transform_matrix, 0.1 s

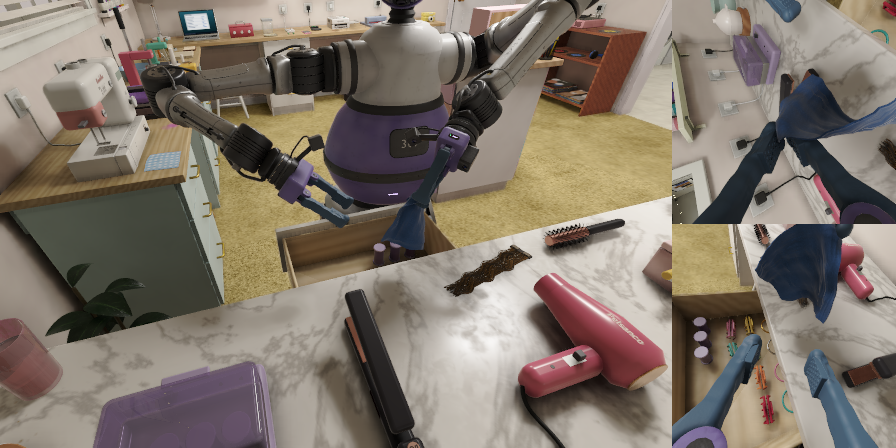R 446 -262 313, 32 75 -58, 92 -39 0, 47. L 526 -137 369, 51 -68 -52, -49 27 -83, 2. Camera 971 -383 694, -78 16 -61, 23 97 -3
right matrix: 0.226 0.921 0.318 0.446 0.531 -0.390 0.752 -0.262 0.816 -0.001 -0.577 0.313; gripper: 0.047
left matrix: -0.708 -0.486 0.512 0.526 -0.679 0.267 -0.684 -0.137 0.196 -0.832 -0.519 0.369; gripper: 0.002

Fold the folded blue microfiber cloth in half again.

right matrix: 0.225 0.922 0.315 0.446 0.532 -0.387 0.753 -0.262 0.816 -0.002 -0.577 0.313
left matrix: -0.708 -0.484 0.514 0.525 -0.679 0.267 -0.684 -0.137 0.194 -0.833 -0.518 0.369; gripper: 0.003
